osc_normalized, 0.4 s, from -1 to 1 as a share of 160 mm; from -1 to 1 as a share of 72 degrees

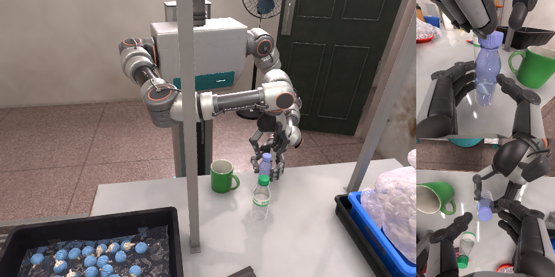R 504 105 906, -1 0 -100, 5 100 0, 48, tips 0 -34 145, 23 31 147, 0 31 147, -23 31 147. L 510 106 811, 76 -63 -16, -64 -77 -1, 36, tips 0 29 144, 23 -25 146, 0 -25 146, -23 -25 146. Base. Camera 1173 -318 1475, -79 25 -57, 30 95 0

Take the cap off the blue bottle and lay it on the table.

[0.003, -0.006, -0.106, 0.000, -0.001, -0.004, 0.46, 0.000, 0.032, 0.001, 0.000, -0.036, 0.000, 0.000, -0.036, 0.000, 0.000, -0.036, 0.000, 0.000, 0.000, 0.000, 0.000, 0.000, 0.000, 0.66, 0.000, 0.000, 0.000, 0.000, 0.000, 0.000, 0.000, 0.000, 0.000, 0.000, 0.000, 0.000, 0.000, 0.000, 0.000]
